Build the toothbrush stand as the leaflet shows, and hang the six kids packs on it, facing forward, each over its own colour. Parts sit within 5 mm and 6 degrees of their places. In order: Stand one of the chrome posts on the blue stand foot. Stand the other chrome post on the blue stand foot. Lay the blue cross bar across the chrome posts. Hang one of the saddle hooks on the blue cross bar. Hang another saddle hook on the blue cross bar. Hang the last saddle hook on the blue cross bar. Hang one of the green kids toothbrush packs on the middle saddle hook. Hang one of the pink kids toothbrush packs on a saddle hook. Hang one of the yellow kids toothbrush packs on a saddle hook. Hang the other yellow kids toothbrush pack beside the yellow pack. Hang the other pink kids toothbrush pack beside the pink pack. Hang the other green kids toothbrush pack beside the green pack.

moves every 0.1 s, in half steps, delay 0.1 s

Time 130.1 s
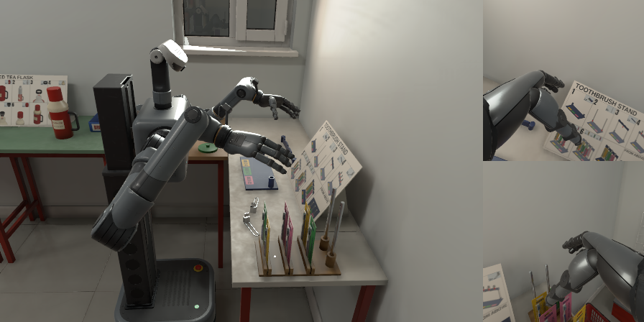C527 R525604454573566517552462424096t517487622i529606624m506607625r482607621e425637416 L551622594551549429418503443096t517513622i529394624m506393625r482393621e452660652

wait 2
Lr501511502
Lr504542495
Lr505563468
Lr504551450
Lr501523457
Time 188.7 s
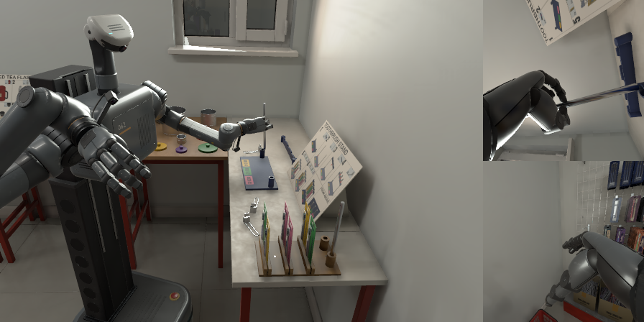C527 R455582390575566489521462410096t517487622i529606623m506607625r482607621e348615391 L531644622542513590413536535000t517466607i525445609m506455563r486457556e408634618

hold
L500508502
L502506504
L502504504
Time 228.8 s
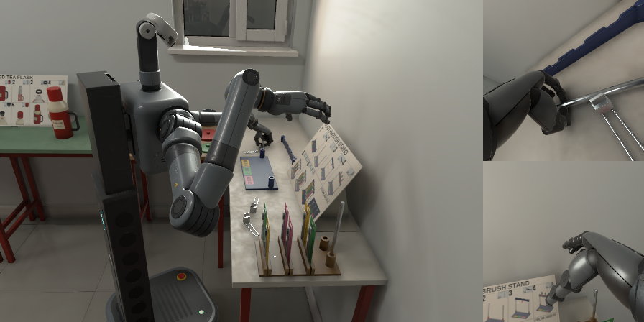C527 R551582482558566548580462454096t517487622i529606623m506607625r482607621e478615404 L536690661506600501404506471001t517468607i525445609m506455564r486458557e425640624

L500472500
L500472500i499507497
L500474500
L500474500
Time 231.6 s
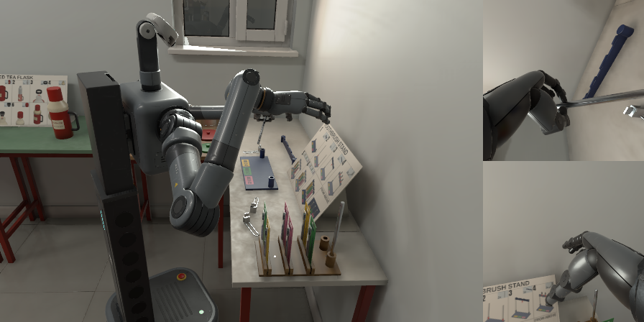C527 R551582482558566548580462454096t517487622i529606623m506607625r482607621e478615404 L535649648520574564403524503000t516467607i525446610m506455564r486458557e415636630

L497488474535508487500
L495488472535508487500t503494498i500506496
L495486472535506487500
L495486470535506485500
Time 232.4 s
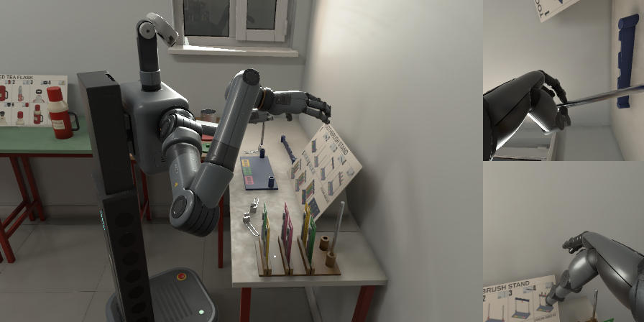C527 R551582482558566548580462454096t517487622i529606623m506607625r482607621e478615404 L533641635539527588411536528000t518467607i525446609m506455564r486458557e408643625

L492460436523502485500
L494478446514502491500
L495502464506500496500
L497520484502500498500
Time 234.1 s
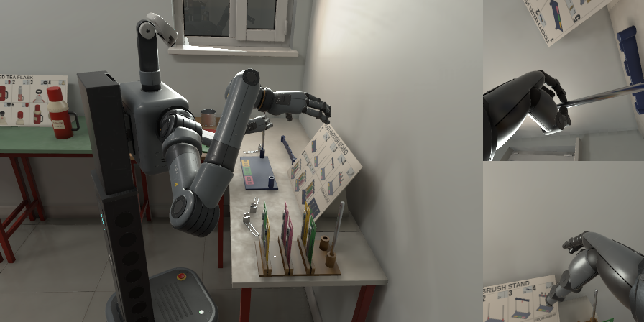C527 R551582482558566548580462454096t517487622i529606623m506607625r482607621e478615404 L532641620542506591414534537000t518467607i525446609m506455564r486458557e409647621

hold
L500502500
L500504500
L498506500
L498506500
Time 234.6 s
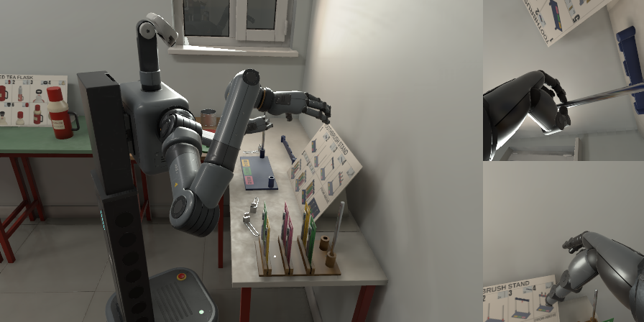C527 R551582482558566548580462454096t517487622i529606623m506607625r482607621e478615404 L532641620542506591414534537000t518467607i525446609m506455564r486458557e409647621

L500506500
L500506500
L500506500
L500506500
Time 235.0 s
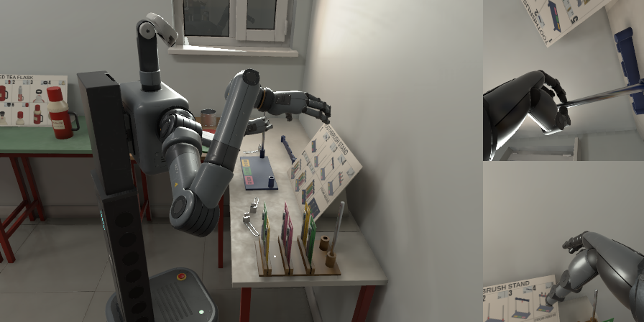C527 R551582482558566548580462454096t517487622i529606623m506607625r482607621e478615404 L532643620542506591414534537000t518467607i525446609m506455564r486458557e408648621

L500504500
L500504500
L500504500
hold
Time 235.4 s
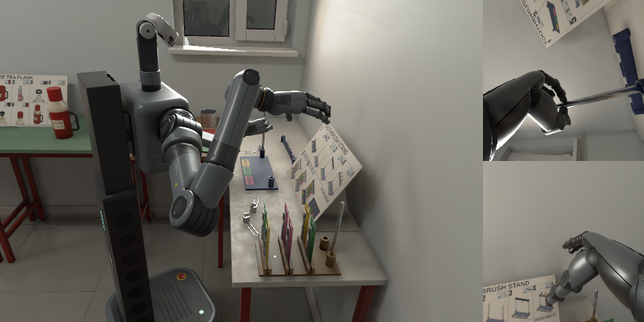C527 R551582482558566548580462454096t517487622i529606623m506607625r482607621e478615404 L532644620542506591414534537000t518467607i525446609m506455564r486458557e408648621

hold
hold
L500508500
L498518500
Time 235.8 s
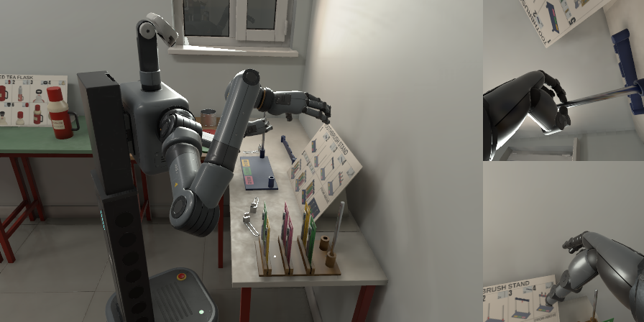C527 R551582482558566548580462454096t517487622i529606623m506607625r482607621e478615404 L532644620542506591414534537000t518467607i525446609m506455564r486458557e408648621

L498524498
L500522500
L500520500
L500518500
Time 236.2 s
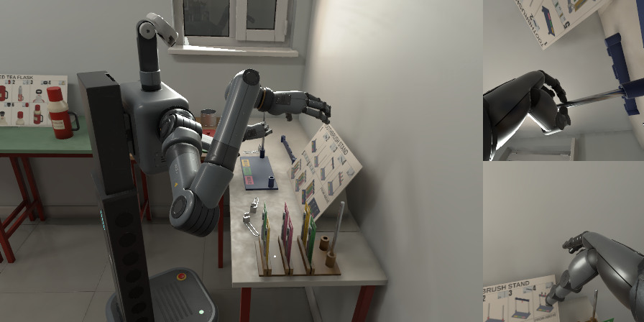C527 R551582482558566548580462454096t517487622i529606623m506607625r482607621e478615404 L532649620542506591414534537000t518467607i525446609m506455564r486458557e408649620

L500512500
hold
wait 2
L500500500
L500504500
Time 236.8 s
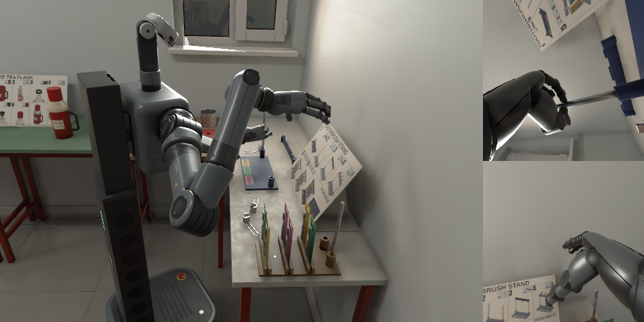C527 R551582482558566548580462454096t517487622i529606623m506607625r482607621e478615404 L532652620542506591414534537000t518467607i525446609m506455564r486458557e408649619

L500506500
L498506500
L498508500
L500508500
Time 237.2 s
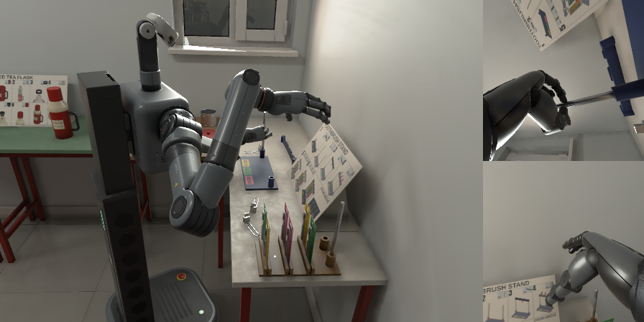C527 R551582482558566548580462454096t517487622i529606623m506607625r482607621e478615404 L532653620542506591414534537000t518467607i525446609m506455564r486458557e408649619

L500508500
L500508500
L500500500
hold
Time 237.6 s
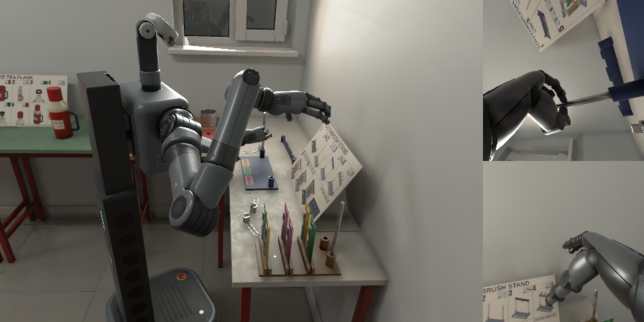C527 R551582482558566548580462454096t517487622i529606623m506607625r482607621e478615404 L532654620542506591414534537000t517467607i525446609m506455564r486458557e408650619

hold
hold
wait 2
Lt501495498
Lt501498499i500502498
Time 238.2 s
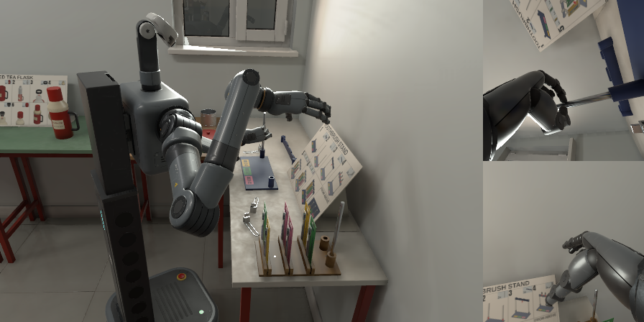C527 R551582482558566548580462454096t517487622i529606623m506607625r482607621e478615404 L532654620542506591414534537000t517467607i525446609m506455564r486458557e408650619

Lt500501500i500499500
Lt500501500i500499500
Lt500502500i500498500
Lt500502500i500498500
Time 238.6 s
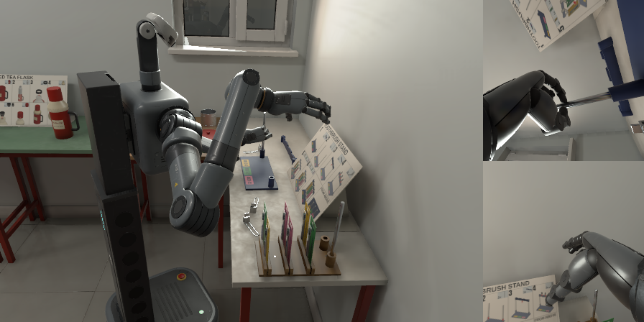C527 R551582482558566548580462454096t517487622i529606623m506607625r482607621e478615404 L532654620542506591414534537002t517469607i525445610m506455564r486458557e408650619

Lt500505500i500495500m500500501
Lt500509500i501488500m500501505r500501505
Lt500508501i501488500m500502507
Lt501503500m500501507r500501505
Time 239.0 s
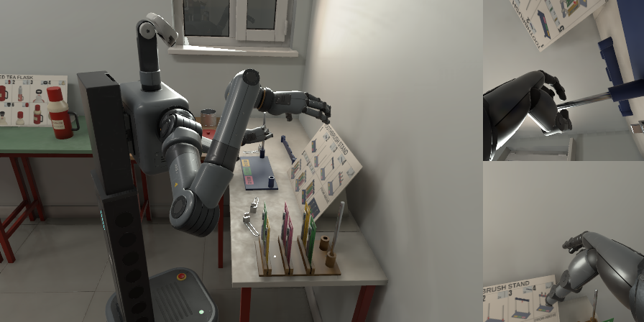C527 R551582482558566548580462454096t517487622i529606623m506607625r482607621e478615404 L532654620542506591414534537013t517476607i526436609m506456567r487458559e408650619

Lm500500506r500501505
Lt500499500r500501505
hold
Lm500500501
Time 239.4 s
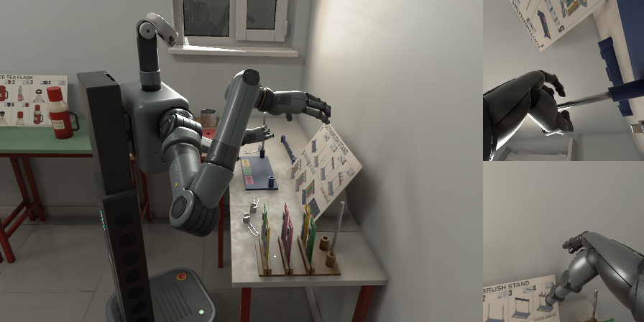C527 R551582482558566548580462454096t517487622i529606623m506607625r482607621e478615404 L532654620542506591414534537017t517477608i526431609m506456574r487460566e408650619

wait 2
L491500482
L483500463
L480500457
L482498457
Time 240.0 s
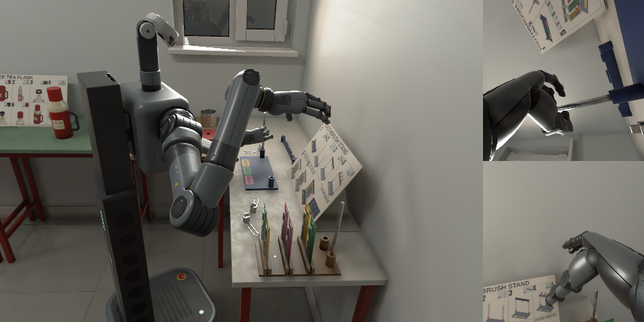C527 R551582482558566548580462454096t517487622i529606623m506607625r482607621e478615404 L530654617542506591414534537017t517477608i526431609m506457575r487460566e407651618

L483500461
L487500469
L493500484
hold
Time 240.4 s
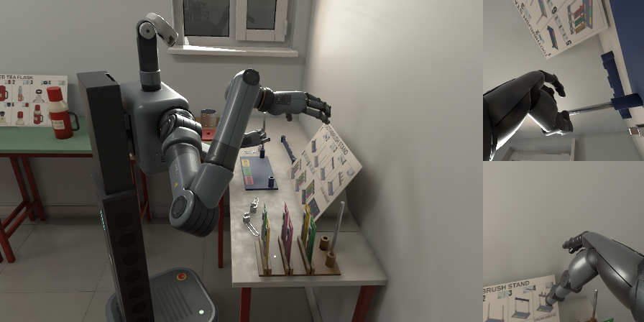C527 R551582482558566548580462454096t517487622i529606623m506607625r482607621e478615404 L526654608542506591414534537017t517477608i526431609m506457575r487460566e406653615

hold
hold
L502486494492500504500
L505470486482498505500
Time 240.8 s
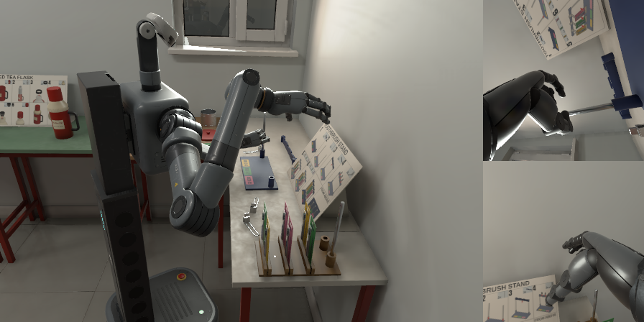C527 R551582482558566548580462454096t517487622i529606623m506607625r482607621e478615404 L526653608541507591413534537017t517477608i526431609m506457575r487460566e406654614

L507454478472498505500e519512483
L509446476466498507500e529512479
L509440474464496507500e539514475
L509440474464496505500
